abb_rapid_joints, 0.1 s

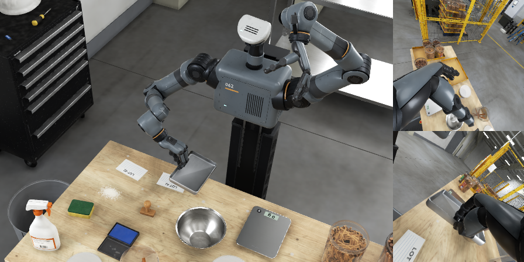R joints -1 47 -1 137 92 -84 -50, 389 -153 1074, 8 21 -97, -6 98 21, 0, tips 17 40 122, 24 54 124, 6 53 124, -13 54 122. L joints 161 78 -98 93 108 -107 143, 464 219 1676, 65 -43 -63, -21 -89 40, 96, tips 17 13 122, 29 -106 123, 6 -107 125, -18 -107 121. Torso joints 782. Camera 1728 506 2653, -67 -30 -68, -44 90 4
T_ROB_R: MoveAbsJ [-1.0,46.5,-0.7,136.8,92.1,-84.1,-49.7], vmax, fine, tool0;
T_ROB_R: g_MoveTo 0.0;
T_ROB_R: Set_thumb [16.7,40.2,121.5];
T_ROB_R: Set_index [24.1,53.7,124.0];
T_ROB_R: Set_middle [5.6,53.0,124.4];
T_ROB_R: Set_ring [-13.2,53.8,121.6];
T_ROB_L: MoveAbsJ [161.1,78.2,-98.0,93.4,108.0,-107.2,143.1], vmax, fine, tool0;
T_ROB_L: g_MoveTo 96.0;
T_ROB_L: Set_thumb [16.9,12.8,121.9];
T_ROB_L: Set_index [29.1,-106.1,123.4];
T_ROB_L: Set_middle [5.6,-107.0,124.6];
T_ROB_L: Set_ring [-18.0,-107.0,121.0];
Set_torso [781.6];

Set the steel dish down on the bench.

T_ROB_R: MoveAbsJ [-10.5,43.8,-2.2,138.6,89.5,-79.5,-52.2], vmax, fine, tool0;
T_ROB_R: Set_thumb [20.9,67.9,107.2];
T_ROB_R: Set_index [22.3,34.6,114.3];
T_ROB_R: Set_middle [5.6,40.3,117.3];
T_ROB_R: Set_ring [-13.3,50.8,120.5];
T_ROB_L: MoveAbsJ [161.1,78.3,-98.0,93.5,108.0,-107.1,143.1], vmax, fine, tool0;
T_ROB_L: Set_thumb [16.8,12.7,121.9];
T_ROB_L: Set_index [29.1,-106.0,123.5];
T_ROB_L: Set_middle [5.6,-106.9,124.6];
